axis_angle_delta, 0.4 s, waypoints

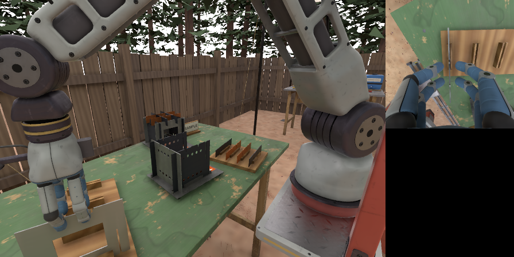R 628 485 162, 3 -2 -100, 94 -35 3, 22, tips 18 -19 146, 18 19 147, -18 19 147, -18 -19 147. Camera 274 558 414, 62 -72 -32, -76 -65 -2

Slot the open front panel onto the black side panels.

position: 0.0 0.0 -1.6; gripper: 0.8; thumb: 0.0 0.6 0.0; index: 0.0 -0.9 0.0; middle: 0.0 -0.7 0.0; ring: 0.0 0.7 0.0
